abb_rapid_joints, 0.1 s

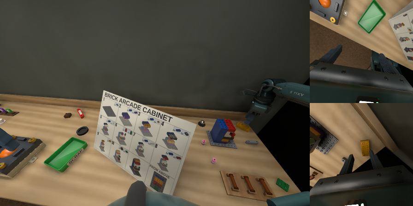R joints 101 70 -116 61 -78 78 126, 459 -584 934, 0 1 -100, 68 -73 -1, 46. L joints 144 88 -120 120 104 -109 33, 321 399 1102, 1 -1 -100, 0 -100 1, 110. Torso joints 413. Base. Camera 116 -12 1356, 80 -11 -59, -14 -99 0
T_ROB_R: MoveAbsJ [100.8,69.6,-116.4,61.2,-78.2,77.8,126.3], vmax, fine, tool0;
T_ROB_R: g_MoveTo 45.9;
T_ROB_L: MoveAbsJ [144.1,88.4,-120.1,119.6,103.8,-109.2,33.4], vmax, fine, tool0;
T_ROB_L: g_MoveTo 110.0;
Set_torso [413.0];
Set_base [0.0,0.0,0.0];

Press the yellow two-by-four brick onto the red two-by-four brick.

T_ROB_R: MoveAbsJ [95.2,67.4,-116.5,56.4,-75.9,72.8,127.9], vmax, fine, tool0;
T_ROB_L: MoveAbsJ [144.1,88.5,-120.1,119.7,103.8,-109.2,33.4], vmax, fine, tool0;
